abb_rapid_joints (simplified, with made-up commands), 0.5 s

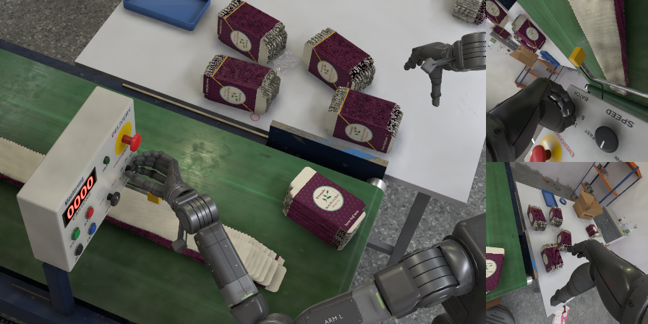R joints 128 18 -85 96 -91 95 -102, 437 6 1226, 0 0 -100, 100 0 0, 96, tips 15 -12 123, 21 106 124, 4 106 125, -13 107 122, -28 104 102. L joints 11 61 16 88 56 -39 -113, 540 661 1055, 71 70 0, -61 61 50, 26, tips 15 -26 124, 21 -68 126, 3 -65 126, -12 -60 122, -28 -62 109. Torso joints 288. Camera -478 920 2491, 53 -28 -80, -38 -92 7
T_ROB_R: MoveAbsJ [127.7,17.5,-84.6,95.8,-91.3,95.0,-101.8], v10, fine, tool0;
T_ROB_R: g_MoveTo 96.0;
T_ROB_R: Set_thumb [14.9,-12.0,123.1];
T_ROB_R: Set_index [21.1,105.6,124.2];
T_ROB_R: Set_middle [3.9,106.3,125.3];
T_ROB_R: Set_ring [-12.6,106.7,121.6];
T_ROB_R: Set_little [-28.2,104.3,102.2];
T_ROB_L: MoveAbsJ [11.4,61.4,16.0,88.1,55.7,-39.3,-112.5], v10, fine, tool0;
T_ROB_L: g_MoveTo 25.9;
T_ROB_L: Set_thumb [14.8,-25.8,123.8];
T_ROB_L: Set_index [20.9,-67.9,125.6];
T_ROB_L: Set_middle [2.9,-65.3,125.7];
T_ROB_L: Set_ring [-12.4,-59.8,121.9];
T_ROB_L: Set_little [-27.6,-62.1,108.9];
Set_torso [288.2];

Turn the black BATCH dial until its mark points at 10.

T_ROB_L: MoveAbsJ [1.6,60.0,25.2,95.6,54.1,-41.7,-110.1], v80, fine, tool0;
T_ROB_L: g_MoveTo 33.6;
T_ROB_L: Set_thumb [14.7,-20.5,123.8];
T_ROB_L: Set_index [21.0,-72.8,125.5];
T_ROB_L: Set_middle [2.8,-71.1,125.8];
T_ROB_L: Set_ring [-12.4,-66.3,121.9];
T_ROB_L: Set_little [-27.6,-69.1,109.0];
